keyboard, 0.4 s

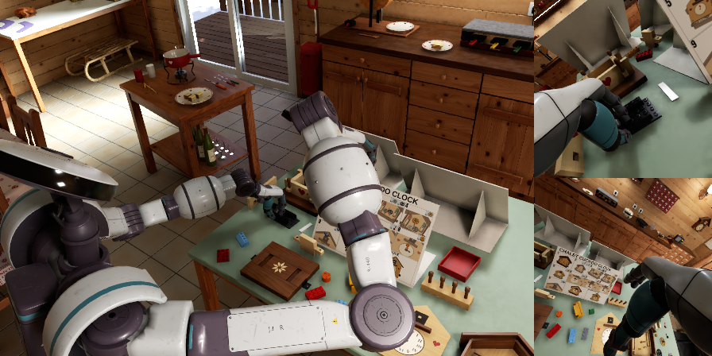R 137 727 1028, 0 100 0, 80 0 59, 119, tips 21 -14 152, 30 130 154, 6 130 155. L -79 1261 1533, 5 100 2, -75 5 -66, 10, tips 22 -42 153, 33 -73 154, 9 -71 154. Base. Camera 1295, -5 58 82, 100 9 0

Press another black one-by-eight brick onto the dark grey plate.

L> f7 x10
